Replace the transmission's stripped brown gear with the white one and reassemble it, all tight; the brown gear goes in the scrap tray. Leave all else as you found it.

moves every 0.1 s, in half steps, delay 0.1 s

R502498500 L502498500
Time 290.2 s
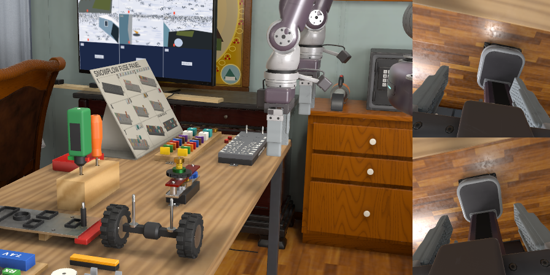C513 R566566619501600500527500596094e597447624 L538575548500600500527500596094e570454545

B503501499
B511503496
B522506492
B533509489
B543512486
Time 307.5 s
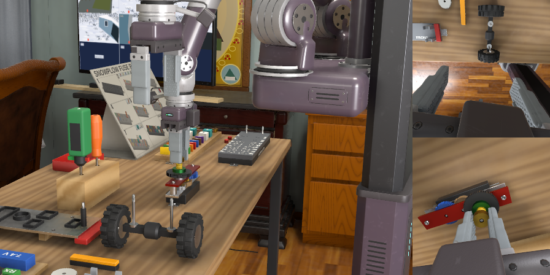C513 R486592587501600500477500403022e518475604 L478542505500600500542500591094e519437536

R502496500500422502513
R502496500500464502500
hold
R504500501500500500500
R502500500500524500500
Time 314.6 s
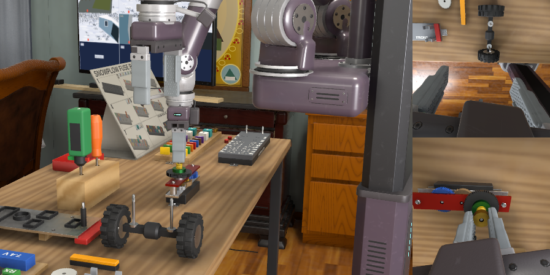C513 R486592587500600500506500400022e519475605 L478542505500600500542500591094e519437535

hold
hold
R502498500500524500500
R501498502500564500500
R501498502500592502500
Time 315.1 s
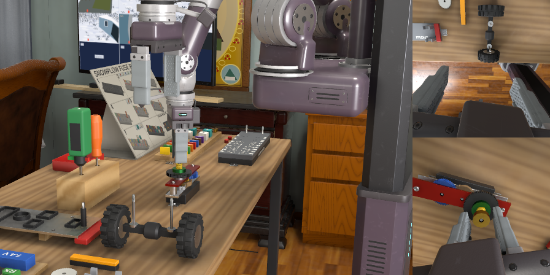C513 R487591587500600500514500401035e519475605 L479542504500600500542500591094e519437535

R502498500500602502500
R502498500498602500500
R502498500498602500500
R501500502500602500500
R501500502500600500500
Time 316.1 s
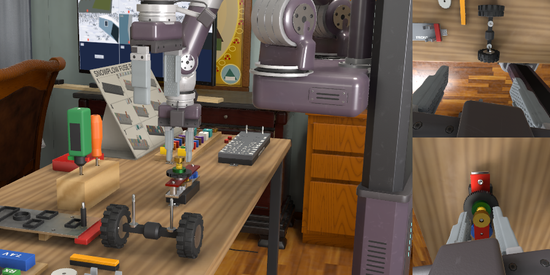C513 R486591587500600501402500520035e519475605 L479542504500600500542500591094e519437535

R504500501500602500500
R504500501500602500500
R502498500500602500500
R502498500498600500500
R501498502498600500500
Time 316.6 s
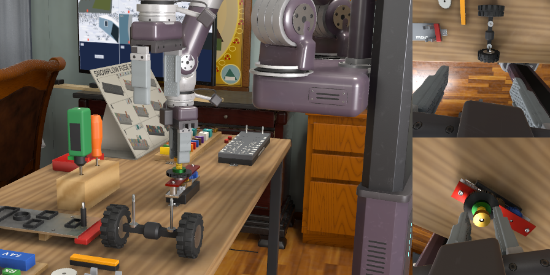C513 R486591587500600501463499593035e519475605 L479542504500600500542500591094e519437535

R501498502500602500500
R502498500500602500500
R502498500500602500500
R502498500500602500500
R502500500498600500500
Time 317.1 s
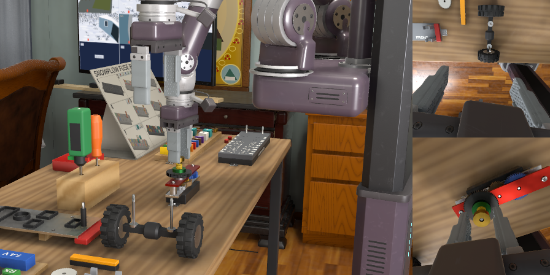C513 R486591587500600501557499582035e519475605 L478542504500600500542500591094e519437535

R501500502498602501500
R501498502500602500500
R502498500500602500500
R502498500500600500500
R502498500500600500500
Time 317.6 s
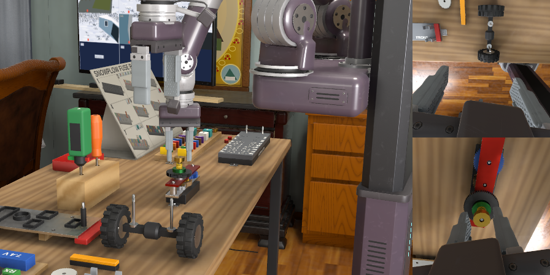C513 R486591587500600500600500498035e519475605 L478542505500600500542500591094e519437535

R502498500500578500500
R503500503500536500500
R501500502500508502500
R502498500
R504498501500500500500
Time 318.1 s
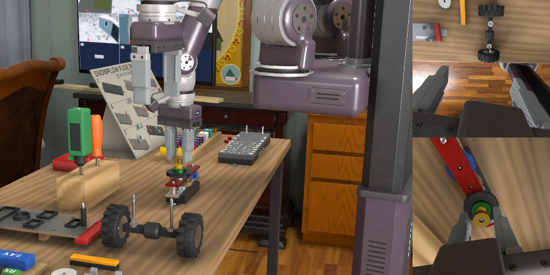C513 R486592587500600500584500446035e519475605 L478542505500600500542500591094e519437535

hold
R501498502500500500465
hold
hold
hold
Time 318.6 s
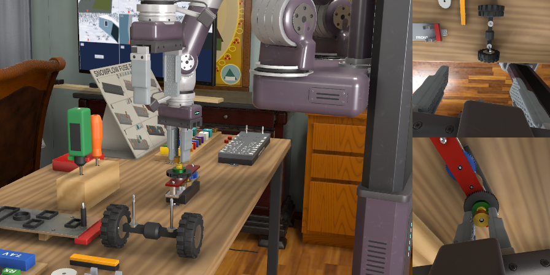C513 R486591587500600500584500446022e519475605 L479542504500600500542500591094e519437535

R502498500500476500500
R502498500500434500500
R502498500500408500500
R502498500500400500500
R502498500500398500500
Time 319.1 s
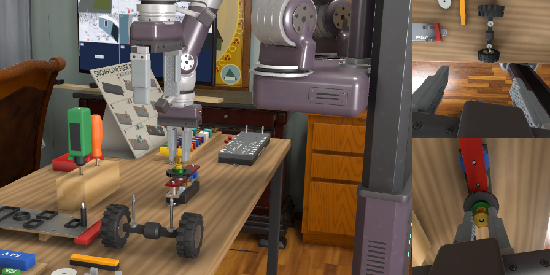C513 R486591587500600500600500496022e519475605 L478542505500600500542500591094e519437535

R502498500500398500500
R502498500500398500500
R502498500500398500500
R502498500500398502500
R502498500500398502500
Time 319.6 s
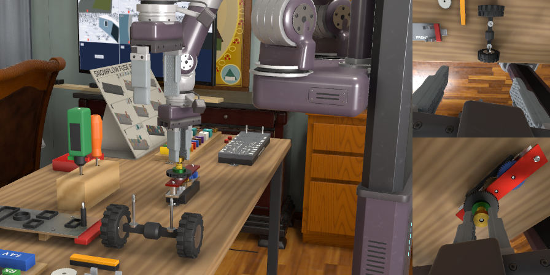C513 R486591587501600500566499575022e519475605 L478542505500600500542500591094e519437535

R502498500500398500500
R502498500500398500500
R502498500500398502500
R502498500500398500500
R502498500500400500500
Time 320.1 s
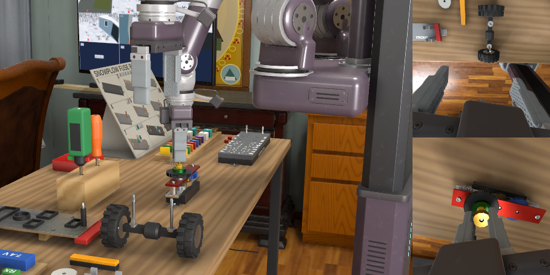C513 R486591587500600500465500594022e519475605 L478542505500600500542500591094e519437535

R502498500500400502500
R502498500500398502500
R502498500500398502500
R502498500500398502500
R502498500500398502500
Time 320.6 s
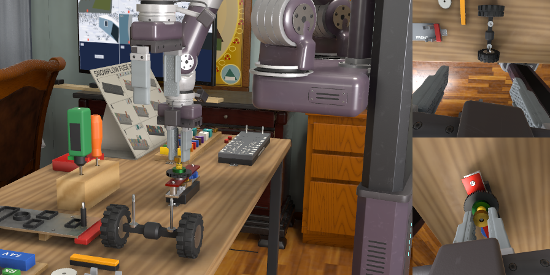C513 R486591587500600500403500523022e519475605 L478542505500600500542500591094e519437535

R502498500500398502500
R502498500500398502500
R502498500500398502500
R502498500500398502500
R502498500500398502500
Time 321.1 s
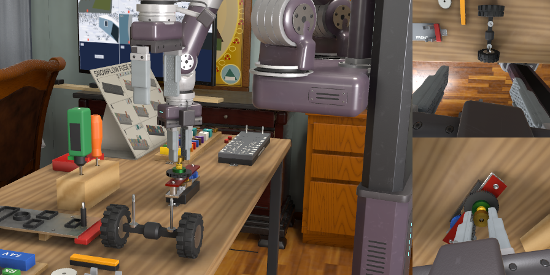C513 R487591587501600500420501439022e519475605 L478542505500600500542500591094e519437535

R502498500500398502500
R502498500500398502500
R502498500500400502500
R502498500500422502513
R502498500500462500500
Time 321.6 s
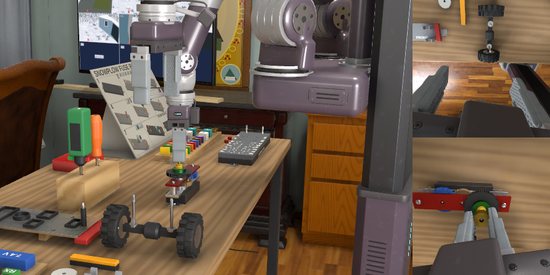C513 R487591587500600500513500401022e519475605 L478542505500600500542500591094e519437535

hold
hold
R501498502500524502500
R501498502500566502500
R502498500498594500500
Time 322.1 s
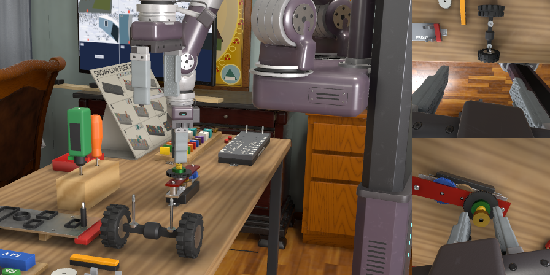C513 R486591587500600500508500400035e520475605 L478542504500600500542500591094e519437535

R502498500498602500500
R501498502500602500500
R501500502500602500500
R502500500500602500500
R502498500500602500500
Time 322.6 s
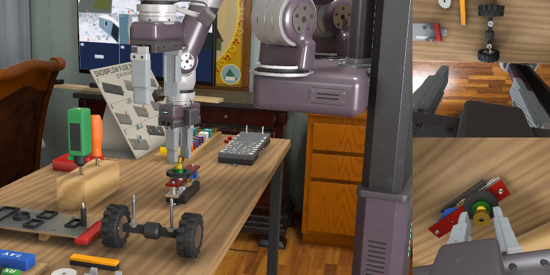C513 R486591587500600500429500430035e520475605 L478542504500600500542500591094e519437535

R502498500500600500500
R504498501500600500500
R503498503500602500500
R501498502498602500500
R502500500498602500500
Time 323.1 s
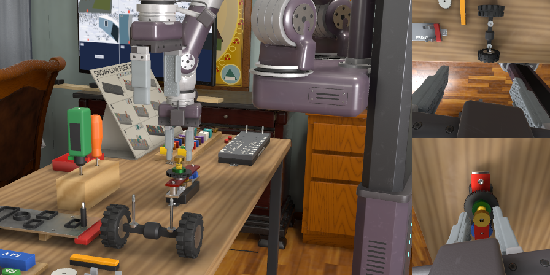C513 R487591587500600501402500520035e520475605 L478542504500600500542500591094e519437535

R502500500500602500500
R502498500500602500500
R502498500500602500500
R501498502498600500500
R501498502498600500500
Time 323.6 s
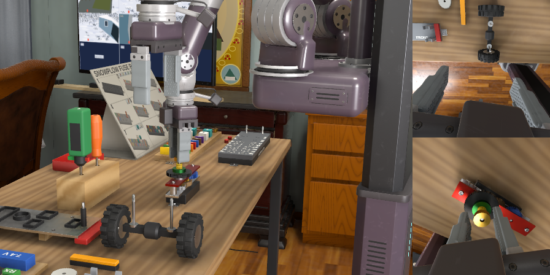C513 R486591587500600501463499593035e520475605 L478542504500600500542500591094e519437535

R501498502500602500500
R502500500500602500500
R504500501500602500500
R504498501500602500500
R502498500498602500500
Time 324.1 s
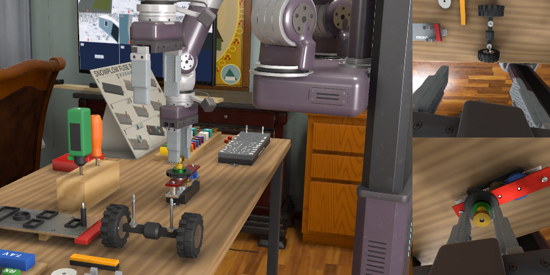C513 R486591587500600501556499583035e520475605 L478542504500600500542500591094e519437535

R502498500498602500500
R501498502500602500500
R501498502500600500500
R502498500500600500500
R502498500500602500500
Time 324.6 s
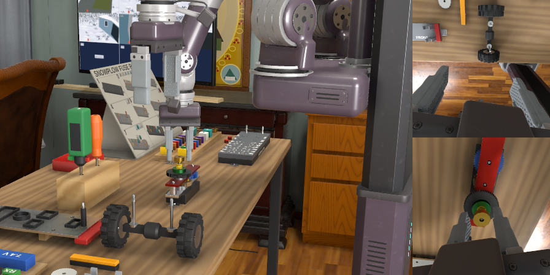C513 R486591587501600500600499499035e519475605 L478542505500600500542500591094e519437535

R502498500500578500500
R501500502500536502500
R501500502500508502500
hold
R502498500
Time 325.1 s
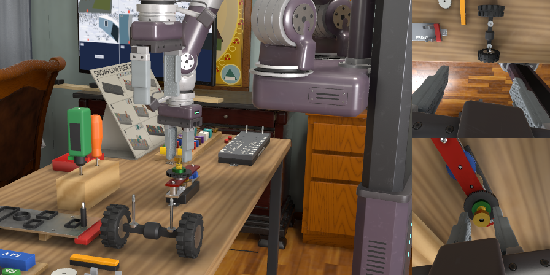C513 R486591587500600500584500446035e520475605 L478542504500600500542500591094e519437535

R502498500500500500465
hold
hold
hold
R502498500500474500500
